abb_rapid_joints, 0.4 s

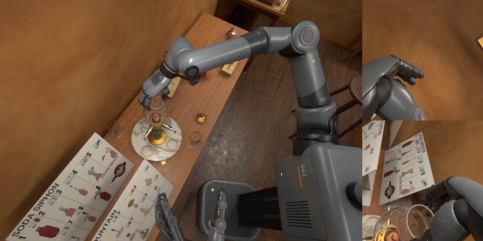R joints -51 137 52 93 135 -44 -19, 606 -291 377, 0 0 -100, 80 60 -1, 48, tips 15 15 124, 27 81 125, 6 79 124, -13 40 64. L joints 31 49 7 130 -114 49 -77, 477 54 617, 20 -98 7, -98 -20 -2, 96, tips 17 13 122, 29 -106 123, 6 -107 125, -18 -107 121. Torso joints 727. Base. Camera 537 85 1012, -5 -44 -90, -99 -10 10
T_ROB_R: MoveAbsJ [-51.4,136.6,52.4,93.1,134.7,-43.8,-18.9], vmax, fine, tool0;
T_ROB_R: g_MoveTo 48.0;
T_ROB_R: Set_thumb [15.3,15.3,123.6];
T_ROB_R: Set_index [26.6,80.5,124.8];
T_ROB_R: Set_middle [5.6,79.1,124.3];
T_ROB_R: Set_ring [-13.1,40.1,64.3];
T_ROB_L: MoveAbsJ [31.0,49.0,6.8,129.8,-113.7,49.4,-76.7], vmax, fine, tool0;
T_ROB_L: g_MoveTo 96.0;
T_ROB_L: Set_thumb [16.9,12.6,122.0];
T_ROB_L: Set_index [29.1,-106.0,123.5];
T_ROB_L: Set_middle [5.6,-106.9,124.6];
T_ROB_L: Set_ring [-18.0,-107.0,121.0];
Set_torso [726.9];
Set_base [0.0,0.0,0.0];

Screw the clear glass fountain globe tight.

T_ROB_R: MoveAbsJ [-31.3,143.8,28.1,109.2,103.7,-33.9,47.8], vmax, fine, tool0;
T_ROB_R: g_MoveTo 32.4;
T_ROB_R: Set_thumb [22.1,53.5,112.4];
T_ROB_R: Set_index [24.5,58.1,120.6];
T_ROB_R: Set_middle [5.6,60.7,119.3];
T_ROB_R: Set_ring [-13.2,40.1,59.7];
T_ROB_L: MoveAbsJ [31.2,49.0,6.7,129.8,-113.8,49.5,-76.6], vmax, fine, tool0;
